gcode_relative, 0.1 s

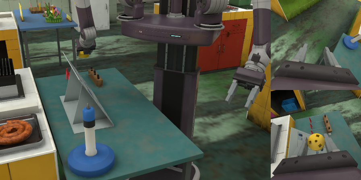R 94 -446 276, -55 -54 -64, -71 70 2, 55. L 421 380 309, 74 -20 -65, -26 -97 1, 56. Base. Camera 1381 435 766, -83 -37 -42, -41 91 1

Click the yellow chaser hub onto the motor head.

T1 G91 G1 X23.2 Y3.7 Z6.8 A-0.1 B0.0 C5.8 S44.7
